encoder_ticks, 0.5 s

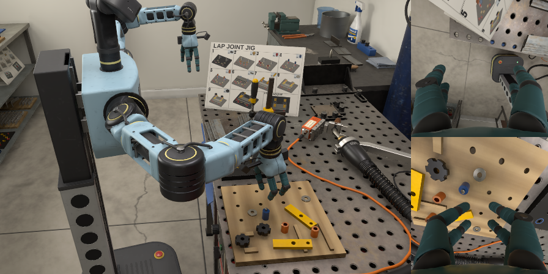R joints 117 77 -119 116 -90 78 120, 443 -335 93, 13 2 -99, -12 99 1, 31, tips 18 -24 131, 19 24 131, -19 23 131, -19 -24 131. L joints 3 105 9 109 -71 96 -69, 387 417 208, 0 0 -100, 0 -100 0, 112, tips 19 66 131, 19 -66 131, -19 -66 131, -19 66 131. Torso joints 671. Base. Camera 47 -1071 777, 22 82 -53, 96 -27 -1
3377,2929,697,3364,1029,2939,3416,31,18,-24,131,19,24,131,-19,23,131,-19,-24,131,2084,3248,2149,3288,1237,3140,1260,112,19,66,131,19,-66,131,-19,-66,131,-19,66,131,671,0,0,2048

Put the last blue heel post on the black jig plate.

3383,2994,667,3356,1000,2937,3377,31,18,-24,131,19,23,131,-19,23,131,-19,-24,131,2083,3250,2150,3287,1238,3140,1260,112,19,66,131,19,-66,131,-19,-66,131,-19,66,131,670,0,0,2048
